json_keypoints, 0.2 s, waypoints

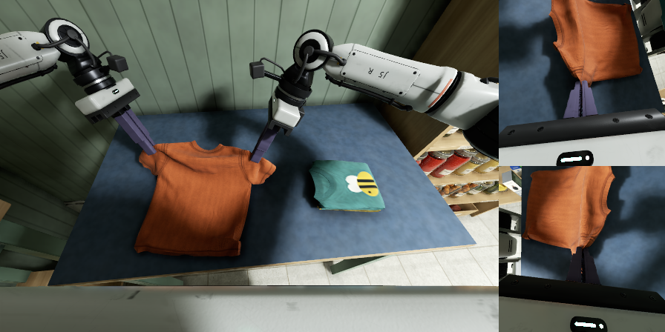R 457 -18 87, -20 38 -90, 97 -9 -25, 3. L 482 264 87, -26 -34 -90, -97 9 24, 3. Base. Head 0 54. Camera 143 0 481, 58 0 -81, 0 -100 0
{"right": {"points": [480.4, -63.6, 195.3, 445.4, -17.5, 89.6, 467.6, -19.4, 83.9]}, "left": {"points": [513.5, 304.4, 195.4, 471.0, 264.9, 89.7, 493.4, 262.7, 84.1]}, "base": [0.0, 0.0, 0.000], "head": [-0.002, 0.950]}

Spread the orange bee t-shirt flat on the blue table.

{"right": {"points": [494.0, -65.5, 183.4, 460.8, -19.6, 77.2, 480.1, -21.3, 72.3]}, "left": {"points": [527.1, 302.6, 183.4, 486.5, 262.6, 77.4, 505.8, 261.0, 72.5]}, "base": [-0.1, 0.0, 0.000]}
